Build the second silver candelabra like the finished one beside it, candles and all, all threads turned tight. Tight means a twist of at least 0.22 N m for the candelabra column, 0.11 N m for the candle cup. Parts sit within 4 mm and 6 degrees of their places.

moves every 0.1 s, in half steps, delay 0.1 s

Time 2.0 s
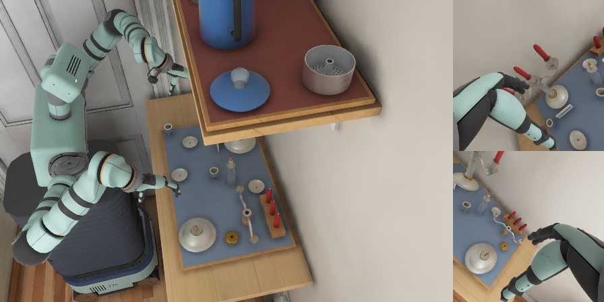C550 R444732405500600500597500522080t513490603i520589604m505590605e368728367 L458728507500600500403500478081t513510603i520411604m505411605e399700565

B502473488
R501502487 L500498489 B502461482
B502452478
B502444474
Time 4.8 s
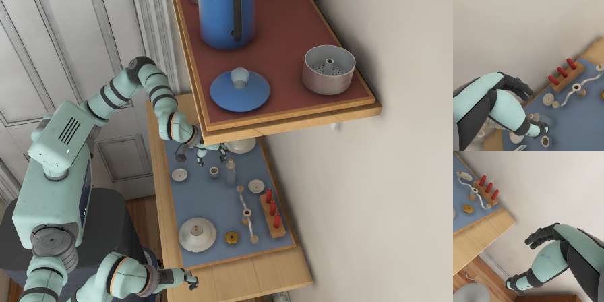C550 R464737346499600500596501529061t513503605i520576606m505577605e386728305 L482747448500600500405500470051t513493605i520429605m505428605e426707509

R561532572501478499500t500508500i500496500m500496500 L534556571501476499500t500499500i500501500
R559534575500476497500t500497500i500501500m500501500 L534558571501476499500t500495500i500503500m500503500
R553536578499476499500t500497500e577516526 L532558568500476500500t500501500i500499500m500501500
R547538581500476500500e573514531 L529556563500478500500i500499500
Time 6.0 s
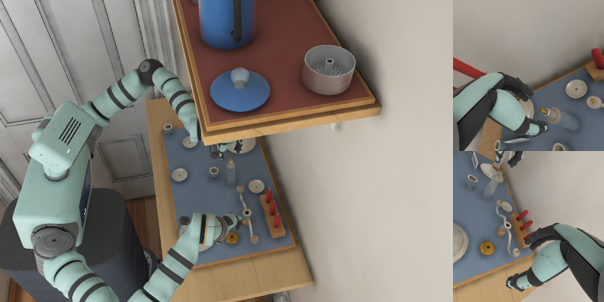C550 R492770397499600500567500574060t513503605i520576606m505576605e430744326 L494769471500600500417500444048t513491605i520431605m505431605e429717518

R507574565500476497500
R503580558500478500500
R501584545500478500500
R499584533501478499500
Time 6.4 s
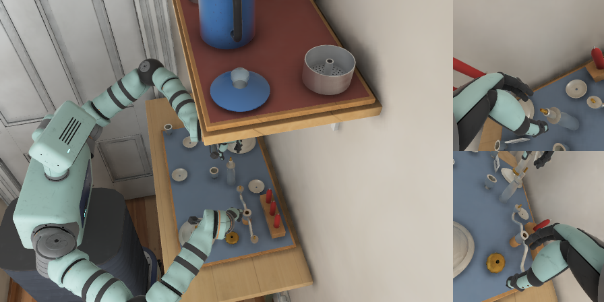C550 R493788410500600500553501585060t513503605i520576606m505576605e436755334 L494769471500600500417500444048t513491605i520431605m505431605e429717518

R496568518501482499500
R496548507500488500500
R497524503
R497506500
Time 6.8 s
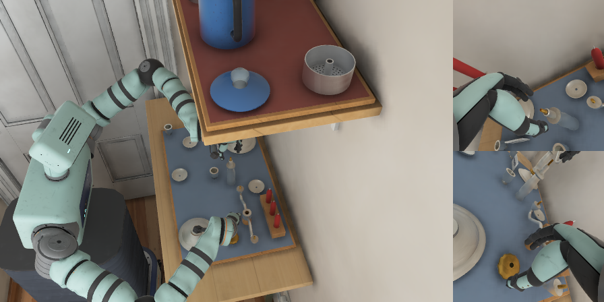C550 R493800413500600500544500590060t513503605i520576606m505576605e437763336 L494769471500600500417500444048t513491605i520431605m505431605e429717518

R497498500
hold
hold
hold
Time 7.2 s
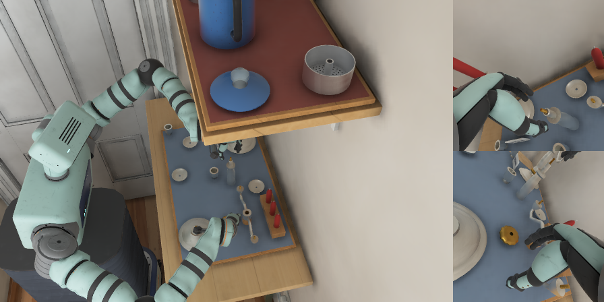C550 R493800413500600500544500590060t513503605i520576606m505576605e437763336 L494769471500600500417500444048t513491605i520431605m505431605e429717518

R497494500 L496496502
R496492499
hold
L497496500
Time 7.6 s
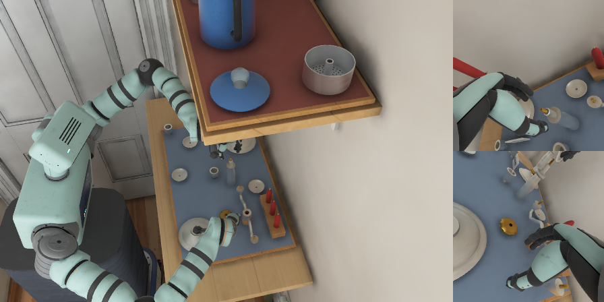C550 R493799412500600500544500590060t513503605i520576606m505576605e437763336 L494769471500600500417500444048t513491605i520431605m505431605e429717518

L497496500
hold
R495496514499494499500 L499506499
R491494538499484499500 L500524497
R489492561500474500500 L500540497
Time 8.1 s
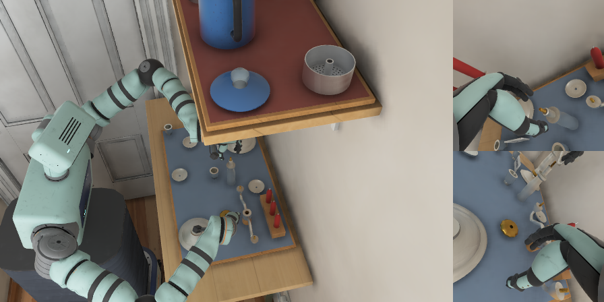C550 R492799416500600499539500592060t513503605i520576606m505576605e438763339 L494772470500600500417500444048t513491605i520431605m505431605e430718518

R487490578500468500500 L500546500
R484496575501468499500 L499546501499500501500
R485506560501474499500 L497540503
R490508537500482500500 L497532500
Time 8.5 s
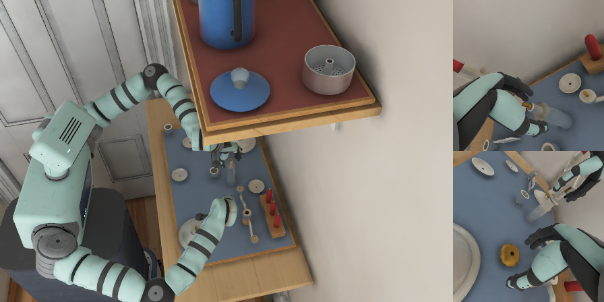C550 R490799431500600500517500599060t513503605i520576606m505576605e444765351 L494782471500600500417499444048t513491605i520431605m505431605e432723518

R495504514 L496522499
L496512499
hold
L499498499
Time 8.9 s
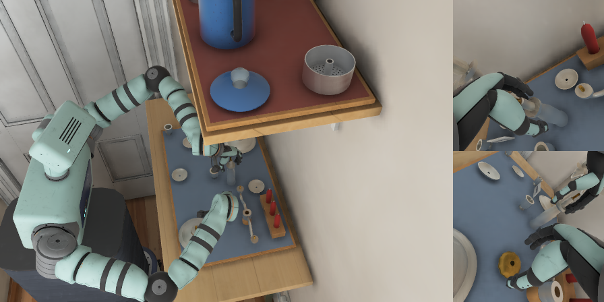C550 R489800433500600500513500599060t513503605i520576606m505576605e444765353 L494786470500600500417499444048t513491605i520431605m505431605e433724518

R497496500 Lt500497500i500503500m500503500
Lt500492500i500508500m500508500
Lt500488500i500512500m500512500
Lt500488500i500512500m500512500
Lt500495500i500505500m500502500
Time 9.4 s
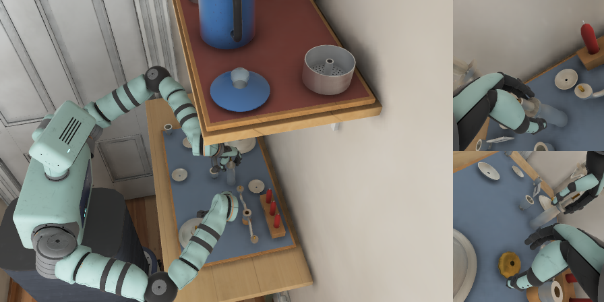C550 R489800433500600500513500599060t513503605i520576606m505576605e444765353 L494786470500600499417499444031t513483605i520440605m505439606e433725518

Lt500498499i500499500m500500499
Lt501490497i499502499m500503498
Lt501484495i499506498m500507497
Lt501486496i499507498
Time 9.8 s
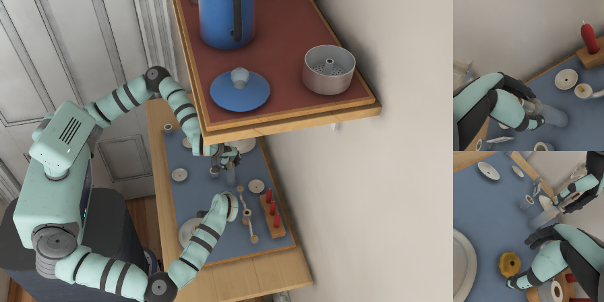C550 R489800433500600500513500599060t513503605i520576606m505576605e444765353 L494786470500600499417499444026t513479604i520441605m505440605e433725518

L497496500t501484495i499511497m500511496
Lt501484496m500511497
hold
hold
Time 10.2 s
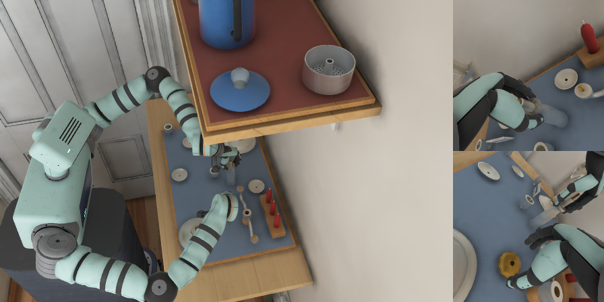C550 R489800433500600500513500599060t513503605i520576606m505576605e444765353 L494786470500600499417499444025t513479604i520442605m506441605e433725518

hold
hold
hold
R499512499
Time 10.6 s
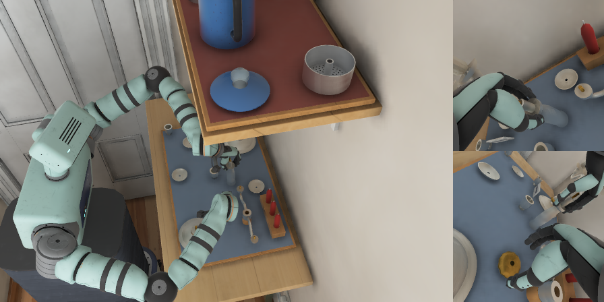C550 R489800433500600500514500599060t513503605i520576606m505576605e444765353 L494786470500600499417499444025t513480604i520443605m506442605e433725518

R499526499
R496530499
R496524499
R497520500
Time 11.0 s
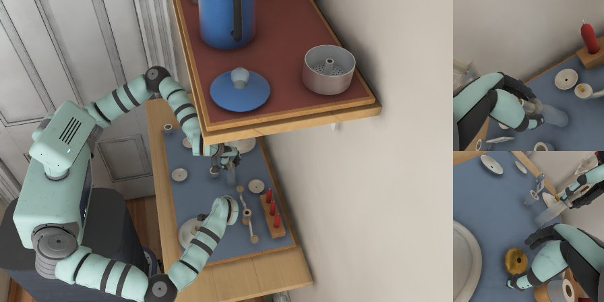C550 R489807433500600500514500599060t513503605i520576606m505576605e443769353 L494786470500600499417499444025t513480604i520443605m506442605e433725518

R497516500
R497506500
hold
Rt500501500i500498500m500497500
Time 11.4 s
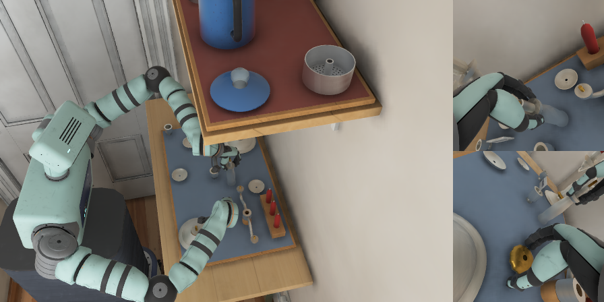C550 R489809433500600500513500599060t513503605i520576606m505576605e443771353 L494786470500600499417499444025t513480604i520443605m506442605e433725518

Rt500506500i500493500m500492500
Rt500510500i500489500m500488500
Rt500510500i500489500m500488500
Rt500509500i500494500m500495500
Rt500499500i500499500m500500499
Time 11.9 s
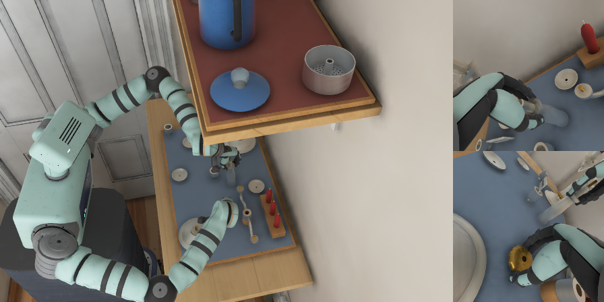C550 R489809433500600500513500599043t513510605i520566606m505565606e443771353 L494786470500600499417499444025t513480604i520443605m506442605e433725518

Rt500507499i500497499m500497499
Rt501514498i499493499m500493498
R497494500t501519497i499491499m500491498
R496474499500498500500i499491499
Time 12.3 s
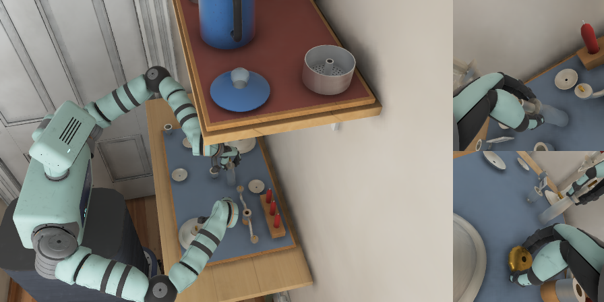C550 R489809433500600500514500599041t513511605i520565605m505565605e443771353 L494786470500600499417499444025t513480604i520443605m506442605e433725518

R493452496500494500500t502520496i499488498m500489497
R474434484500488500500
R452426469500482500500
R434434456500480500500
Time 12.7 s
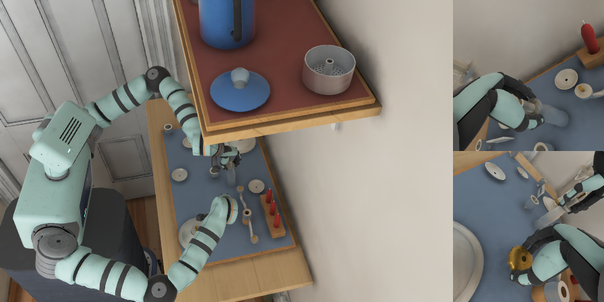C550 R486798431500600500507500600040t513512605i520565605m505564605e443764348 L494786470500600499417499444025t513480604i520443605m506442605e433725518

R422450448501480501500
R419466446501482501500
R427480450499484501500
R450500466499488501500
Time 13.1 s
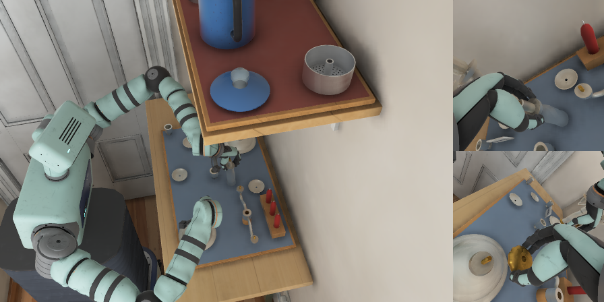C550 R470789420501600501493499600040t513511605i521565605m505564605e436761334 L494786470500600499417499444025t513480604i520443605m506442605e433725518

R473516485500492503500
R489512495
R496502499
hold
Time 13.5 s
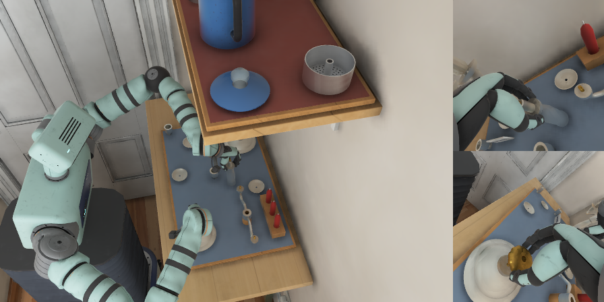C550 R465791416500600501488499599040t513511605i521565605m505564605e434762331 L494786470500600499417499444025t513480604i520443605m506442605e433725518

hold
R497500503497500500500 Lt501482495i499508498m499509497
R499504507
R497508506
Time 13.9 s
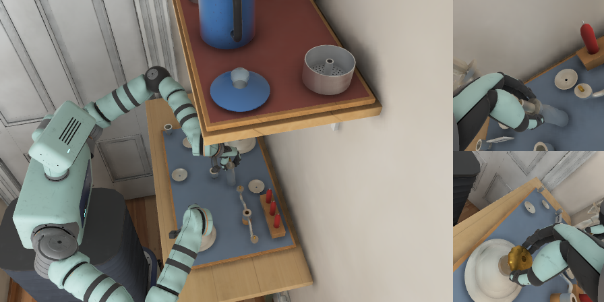C550 R465792417500600499488501599040t513511605i521565605m505564605e435762332 L494786470500600500417499444025t513480604i520443605m505442605e433725518

R497510503499500499500
R497512500
R497512500
R497516500
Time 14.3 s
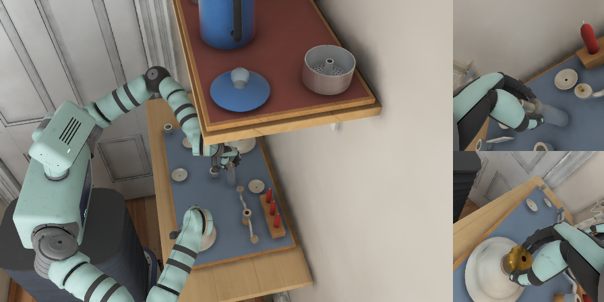C550 R464796417500600499488501599040t513512605i521565605m505564605e434764332 L494786470500600500417499444025t513480604i520443605m505442605e433725518

R497522500
R497518500
R497510500
R497504500
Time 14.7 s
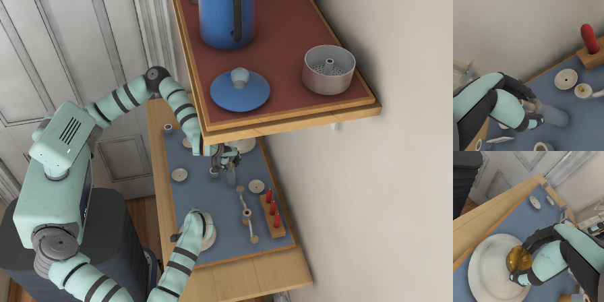C550 R464800417500600499488501599040t513512605i521565605m505564605e434767332 L494786470500600500417499444025t513480604i520443605m505442605e433725518

hold
hold
R499498501500498500500t501515498i499492499m500492499
R499498501500496500500t500505500i500497500m500497500
Rt500499500i500501500m500501500
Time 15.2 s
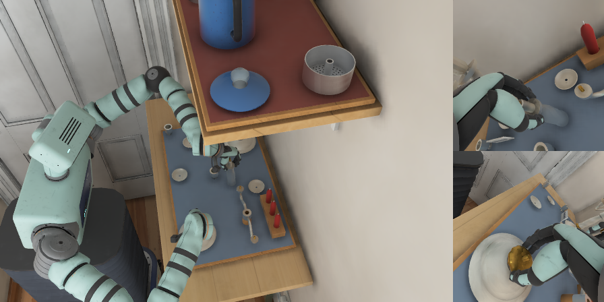C550 R465800417500600499487501599041t513511605i521565605m505564605e434767333 L494786470500600500417499444025t513480604i520443605m505442605e433725518

Rt500499500i500501500m500501500
R497498500t500499500i500502500m500502500
R497494500t500498500i500503500m500503500
R497480500501502501500t500495500i500506500m500507500
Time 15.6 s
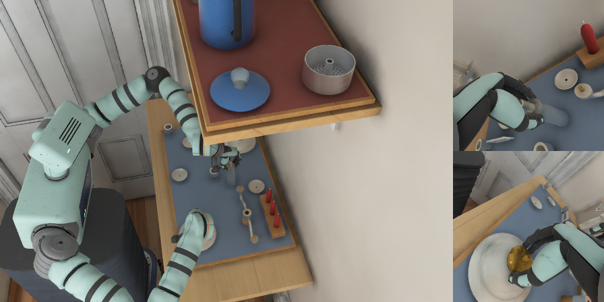C550 R465800417500600499486501599045t513509605i521567606m505566605e434767333 L494786470500600500417499444025t513480604i520443605m505442605e433725518

R497468500503506506500t500495500i500507500m500507500
R500466500507514513500t500497500i499505500
R503472497510522521500i499503500m500503500 L497494500
R505480491513524524500t500494500i499507500m500507500 L496480499
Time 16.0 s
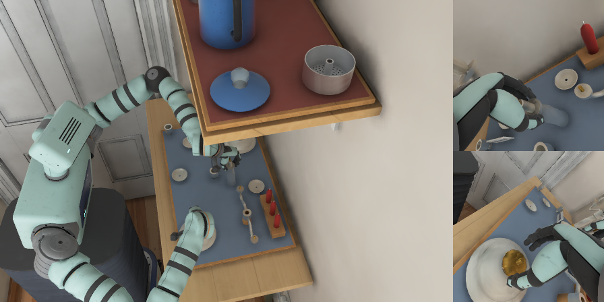C550 R465795417493600503494496600056t513505605i520573606m505573605e434764331 L494786470500600499417499444025t513480604i520443605m505442605e433725518

R508484486513524524500t500489500i500512500m500512500 L493464490
R509486481513524524500t500486499m500515500 L479458469500498500500
R511490480513526524500i500508499 L466454446
R511492477513524524500i500504499 L457454429501498499500
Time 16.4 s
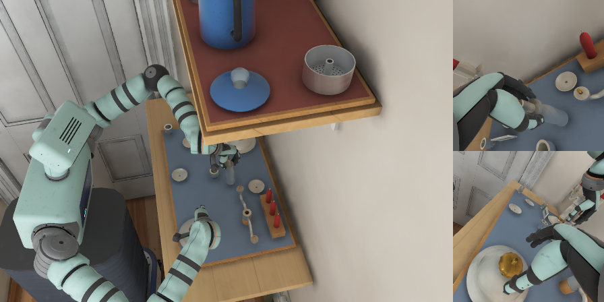C550 R466792414476596516515487598080t513493604i520586605m506587606e430765327 L492780465500600499417499444025t513480604i520443605m505442605e432719514

R511492477513524524500i500503499 L453456422
R511494480513524524500e485502483 L451458421500498500500
R511496480513524524500e484502485 L450458419499496501500
R509494481512524522500e485508486 L451460418
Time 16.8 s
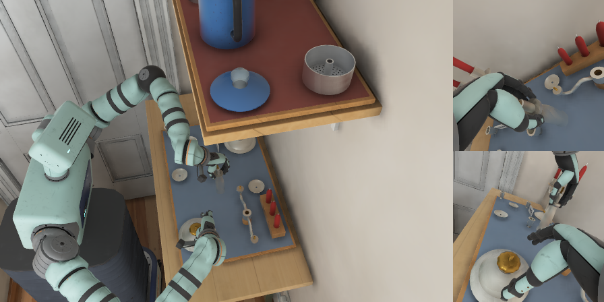C550 R469791409463588531536482592080t513490603i520589604m506590605e426766323 L482771448500600500418500442025t513480604i520443605m505442605e431710499

R509494481512526522500 L451464418500498500500
R509498481513526524500 L450470419
R511496480513524524500 L448472418500498500500
R509498481513524524500 L451486421
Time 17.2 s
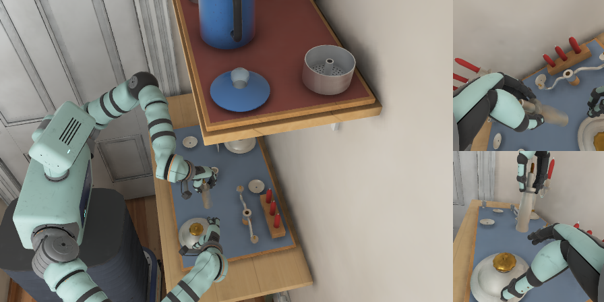C550 R472790405456576548556482581080t513490603i520589604m506590605e422768319 L471764429500600500419500441025t513480604i520443605m505442605e426704482

R508500483512524525500 L457502432499498501500e491506434
R503506489511524524500e480528492 L472518460e503516459
R499512499512524522500e479532491 L488528486
R492514509513524524500 L496520499
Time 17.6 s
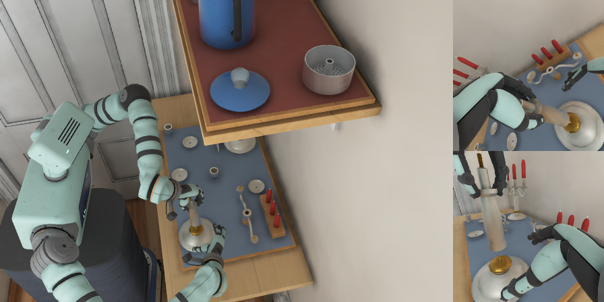C550 R473791402453562563573487567080t513490603i520589604m506590605e417772316 L464766416499600500420500440025t513480604i520443605m505442605e425705472

R489512514512524522500
R484510520509516514500
R479512525504506507500
R481514526
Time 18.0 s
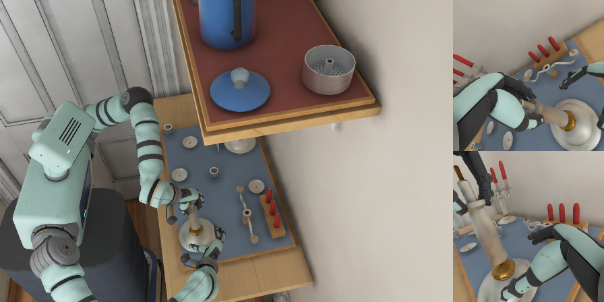C550 R471794406455550574583493555080t513490603i520589604m506590605e414774314 L464768416499600500420499440025t513480604i520443605m505442605e425706472

R482514527500502500500
R482514527
R482514525
R482514525
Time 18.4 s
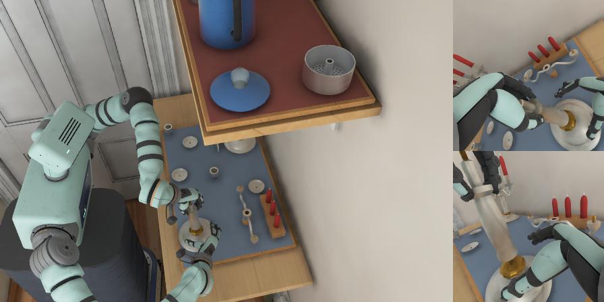C550 R467798411456550574584493554080t513490603i520589604m506590605e415776315 L464769416499600500420499440025t513480604i520443605m505442605e425706472

R484518523
R488522519
R490524513
R493526507
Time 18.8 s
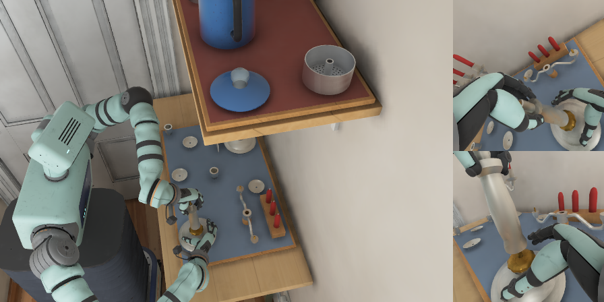C550 R465803415456550574584493554080t513490603i520589604m506590605e415780317 L464768416499600500420499440025t513480604i520443605m505442605e425706472

R496524504
R497514503
hold
hold
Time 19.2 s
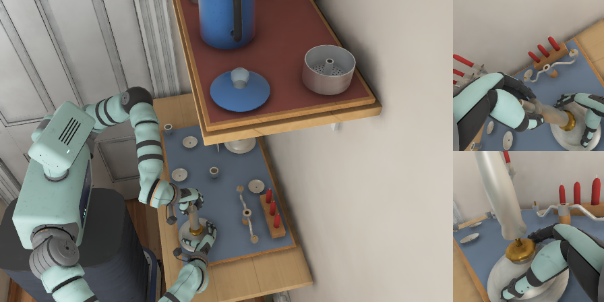C550 R464807416456550575584493554080t513490603i520589604m507590605e414782317 L464768416499600500420499440025t513480604i520443605m505442605e425706472

Rm498499500
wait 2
L499496504
Rm497499500
Rt499500500
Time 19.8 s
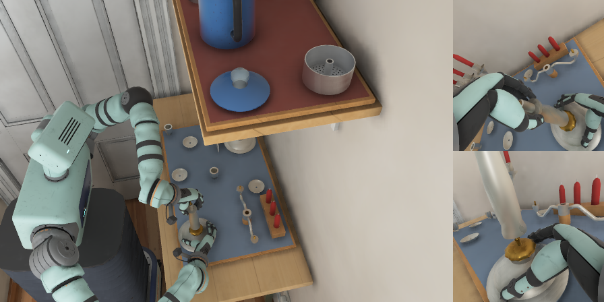C550 R464807416456550575584493554080t513489603i520589604m506590605e414782317 L464769416499600500420499440025t513480604i520443605m505442605e426706472

hold
Rm497499501 Lt500482495m501508497
Rt499501500
hold
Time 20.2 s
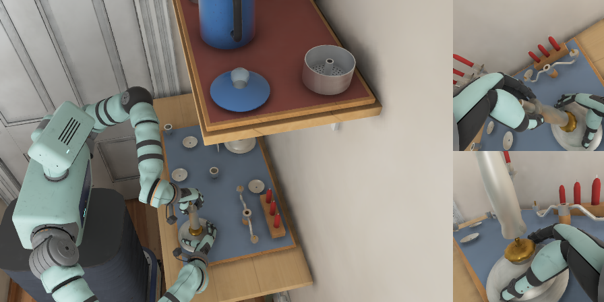C550 R464807416456550575584493554080t513489603i520589604m505590605e414782317 L464769416499600500420499440025t513480604i520443605m505442605e426706472

Rm498498500 L496498502501500499500
L496504502
Rt499502500 L496508502
L497510503499500499500
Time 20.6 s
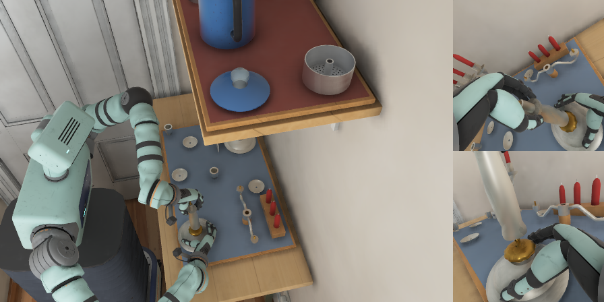C550 R464807416456550575584493554080t513488603i520589604m505590605e414782317 L463770416500600501420500440025t512480604i520443605m506442605e426706472

Rt499503500 L497510503
Rt499503500 L497508503
Rt499504501 L499504501
Rt499505501m498498501
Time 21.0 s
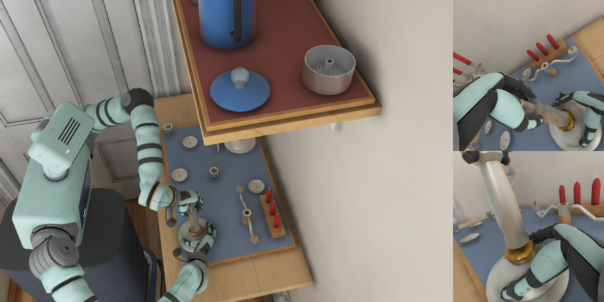C550 R464807416456550575584493554080t514491603i520589604m505590605e414782317 L464772416501600500420500440025t512479604i521442605m506441605e426707472

hold
Lt502483495i498510498m499510497
hold
Rt498503501
hold
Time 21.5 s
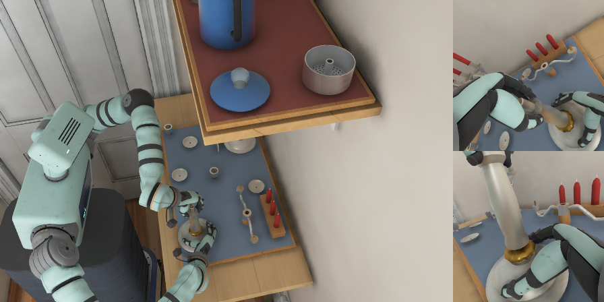C550 R464807416456550575584493554080t514492603i520589604m505590605e414782317 L464773416501600500420500440025t512479604i520442605m506441605e426707472

L496498504
Rt497503500
hold
hold
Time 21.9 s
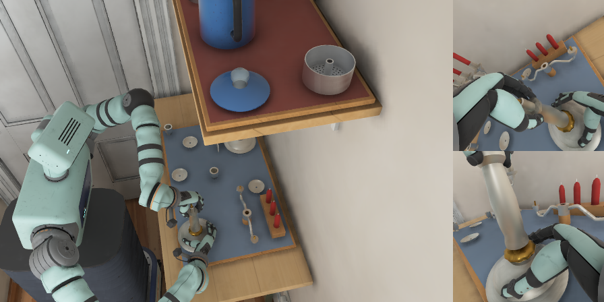C550 R464807416456550575584493554080t514492603i520589604m505590605e414782317 L464773416501600500420500440025t513479604i520442606m506441605e426707472

hold
L497490503
L497480503
L496474504
L494470503
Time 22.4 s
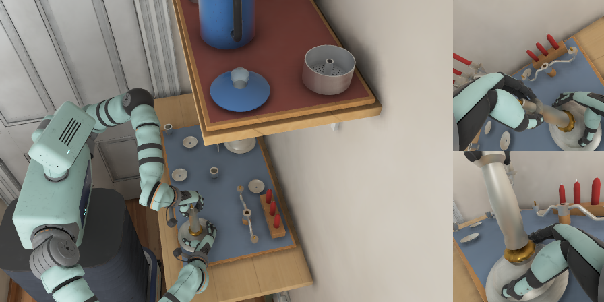C550 R464807416456550575584493554080t514492603i520589604m505590605e414782317 L464770416500600500420500440022t513477604i520443605m506442605e426706472

Lt501484495i499510497m499510496
Rt497503501 L499492501t501490497i500506498m499507498
Li499508498
Lt501490497
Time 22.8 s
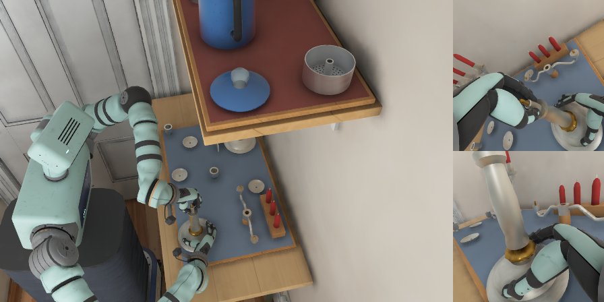C550 R464807416456550574584493554080t513492603i520589604m505590605e414782317 L463768416500600500420500440006t513469602i519449604m504452603e425705472

Lt501489496i499508498
Rt497503500 Lt501490497i499507498m501502500
Lt501494499i500505499m501501501
Rm499497500 Lt500497499i499504499m501500501
Lt500499500i500503500m500499501
Lt500501500i499502500m500499501
L499498501t500501500i500501499m500498500
Lt500501500m500499500
Lt500501500m500499500
Li500501500
